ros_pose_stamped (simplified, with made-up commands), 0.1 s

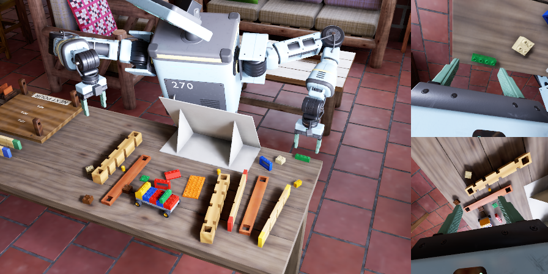R 385 -335 310, 1 -2 -100, -88 47 -2, 75. L 169 503 72, 1 0 -100, -25 -97 0, 82. Base. Camera 1763 433 1244, -79 -19 -58, -21 98 -2
right_pose: {position: {x: 0.3851, y: -0.3355, z: 0.3095}, orientation: {x: 0.517, y: -0.856, z: 0.013, w: 0.003}}
right_gripper: {position: 0.0745}
left_pose: {position: {x: 0.1687, y: 0.5033, z: 0.0719}, orientation: {x: -0.992, y: 0.125, z: -0.004, w: 0.000}}
left_gripper: {position: 0.0816}
base: {forward: 0.0000, left: 0.0000, turn_left: 0.000}

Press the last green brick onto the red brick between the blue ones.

right_pose: {position: {x: 0.3853, y: -0.3355, z: 0.3093}, orientation: {x: 0.517, y: -0.856, z: 0.013, w: 0.003}}
left_pose: {position: {x: 0.1677, y: 0.5026, z: 0.0589}, orientation: {x: -0.992, y: 0.127, z: -0.004, w: 0.000}}
base: {forward: 0.0001, left: 0.0001, turn_left: 0.000}
